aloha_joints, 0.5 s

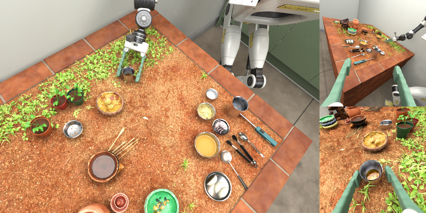R joints 55 120 -88 121 33 -13 -80, 412 -719 24, 76 -21 -62, -27 -96 0, 73. L joints 101 49 -37 110 -64 27 -102, 587 122 245, 4 -93 -37, -98 -10 15, 124. Torso joints 226. Camera 941 -657 811, -44 10 -89, -2 99 12
[1.764, 0.853, -0.647, 1.921, -1.112, 0.469, -1.776, 1.00, 0.968, 2.102, -1.533, 2.111, 0.571, -0.230, -1.391, 0.59, 0.226]

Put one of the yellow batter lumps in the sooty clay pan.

[1.763, 0.854, -0.647, 1.922, -1.112, 0.470, -1.777, 1.00, 0.967, 2.158, -1.549, 2.149, 0.587, -0.212, -1.388, 0.60, 0.226]
